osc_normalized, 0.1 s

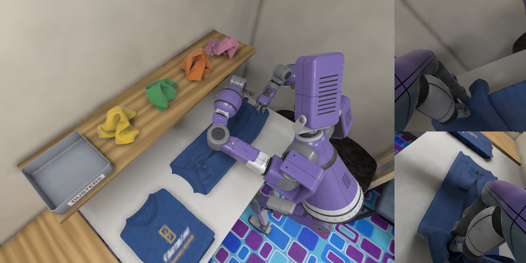R 360 -136 934, 0 0 -100, 10 100 0, 1, tips 14 34 125, 21 49 125, 4 51 127, -13 47 122. L 506 -137 934, 0 -1 -100, -27 96 -1, 1, tips 14 -37 125, 21 -54 126, 4 -52 126, -13 -48 122. Base. Camera 163 658 1826, 36 -43 -83, -77 -64 0

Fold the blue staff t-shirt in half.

[-0.004, 0.056, 0.039, 0.000, 0.000, 0.000, 0.99, 0.000, 0.000, 0.000, 0.000, 0.000, 0.000, 0.000, 0.000, 0.000, 0.000, 0.000, 0.000, 0.003, 0.063, 0.043, -0.002, -0.001, 0.013, 1.00, 0.000, 0.000, 0.000, 0.000, 0.000, 0.000, 0.000, 0.000, 0.000, 0.000, 0.000, 0.000, 0.000, 0.000, 0.000]
